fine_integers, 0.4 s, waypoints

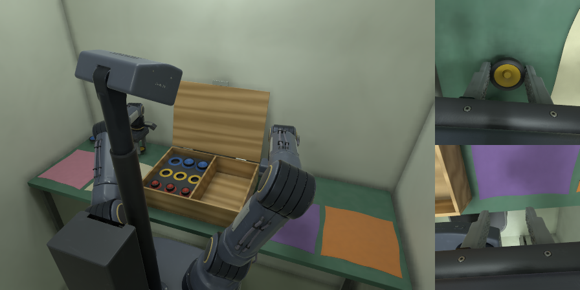R 325 -279 193, 0 0 -100, 1 -100 0, 48. L 616 447 31, -1 0 -100, -100 0 1, 45. Base. Camera -417 -340 846, 79 28 -54, 34 -94 0
32534,-27915,19257,-31401,-82,-35,4771,61593,44671,3053,22211,-22174,-101,4468,0,0,0

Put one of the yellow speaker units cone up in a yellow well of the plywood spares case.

32530,-27911,19265,-31398,-81,-35,4771,60246,43205,9617,22224,-22188,-96,3905,1,5,2
